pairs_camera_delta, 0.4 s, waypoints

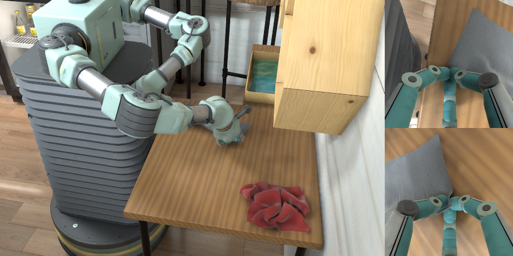R 137 34 1297, 28 34 90, 10 92 -37, 0, tips 0 -9 145, 5 4 143, -6 5 144. L -80 -38 1389, 28 34 90, 78 -62 -1, 1, tips 0 7 145, 6 -2 144, -10 -4 145. Base. Camera 846, 0 -79 -62

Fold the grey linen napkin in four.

R: position x=-1 y=+0 z=-6 grip=+10 thumb thumb_x=+0 thumb_y=-7 thumb_z=+1 index index_x=+9 index_y=+4 index_z=+3 middle middle_x=-8 middle_y=+3 middle_z=+3 | L: position x=-3 y=-1 z=-5 grip=+17 thumb thumb_x=+0 thumb_y=+11 thumb_z=+2 index index_x=+10 index_y=-8 index_z=+3 middle middle_x=-5 middle_y=-5 middle_z=+2 | base forward=+0 left=+0 turn_left=+0.0
